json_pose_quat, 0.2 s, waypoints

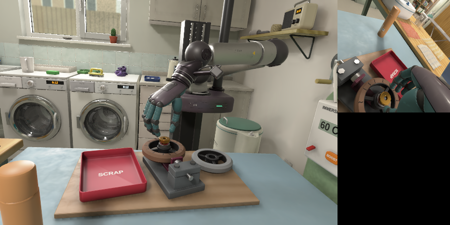R 533 -228 120, 0 0 -100, 47 -88 0, 37, tips 15 21 124, 21 73 125, 4 73 125, -12 74 122, -27 76 109. Camera 1079 -318 330, -95 17 -28, 16 99 7
{"arm": {"position": [0.533, -0.228, 0.120], "rotation": [0.000, -0.970, -0.243, 0.000], "gripper": 0.037, "thumb": [0.015, 0.021, 0.124], "index": [0.021, 0.073, 0.125], "middle": [0.004, 0.073, 0.125], "ring": [-0.012, 0.074, 0.122], "little": [-0.027, 0.076, 0.109]}}

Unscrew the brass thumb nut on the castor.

{"arm": {"position": [0.535, -0.228, 0.102]}}
